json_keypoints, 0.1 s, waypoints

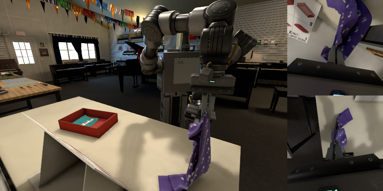R 629 -185 1070, 0 0 -100, -50 -87 0, 5. L 597 -183 976, 82 -47 -34, 40 88 -25, 2. Base. Camera 976 -432 1254, -94 14 -30, 15 99 -2
{"right": {"points": [628.4, -185.2, 1190.1, 635.0, -174.5, 1070.1, 622.8, -195.8, 1070.1]}, "left": {"points": [498.8, -126.6, 1016.4, 601.4, -172.6, 973.0, 592.4, -192.4, 978.6]}, "base": [0.0, 0.0, 0.000]}

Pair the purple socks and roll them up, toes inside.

{"right": {"points": [628.6, -185.7, 1190.0, 634.9, -173.7, 1070.0, 621.8, -196.7, 1070.0]}, "left": {"points": [495.7, -128.7, 999.9, 597.8, -175.8, 956.7, 589.7, -193.5, 961.7]}, "base": [0.0, 0.0, 0.001]}
